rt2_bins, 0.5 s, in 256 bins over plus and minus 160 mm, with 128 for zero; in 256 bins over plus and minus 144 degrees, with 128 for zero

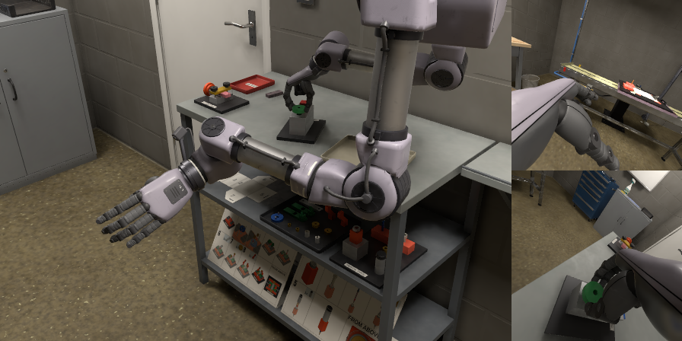R 453 -375 100, -1 1 -100, 99 -11 -1, 33, tips 14 22 124, 23 71 125, 5 71 125, -11 40 62, -27 38 56. L 491 392 176, 81 27 -51, 24 -96 -12, 96, tips 15 12 123, 26 -105 124, 5 -106 125, -16 -106 122, -40 -102 103. Base. Camera -154 1020 734, 42 -76 -49, -89 -46 -4

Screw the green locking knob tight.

0 127 128 128 128 128 73 203 127 118 132 128 133 130 128 133 130 128 128 125 128 129 125 128 128 128 128 128 128 0 128 128 128 128 128 128 128 128 128 128 128 128 128 128 128 128 128 128
